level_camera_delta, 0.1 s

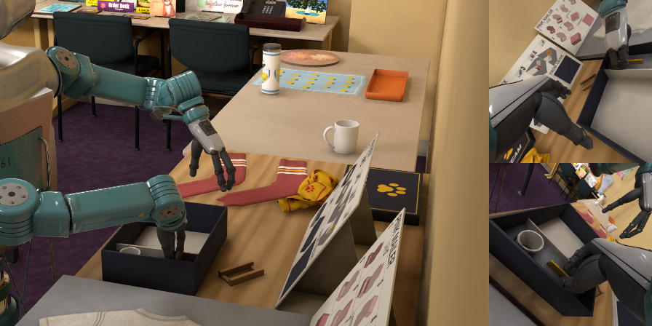R -135 802 1419, 2 100 2, 16 -2 99, 14, tips 15 32 125, 21 61 125, 4 60 125. L -66 703 1620, 0 100 0, -71 0 70, 96, tips 15 9 124, 22 -103 125, 4 -103 125. Base. Camera 865, 1 38 93, 100 -2 0

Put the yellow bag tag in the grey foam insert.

R500501502500500500501t500500500i500500500m500501500 L500500500t500500500i500501500m500499500 B500500500
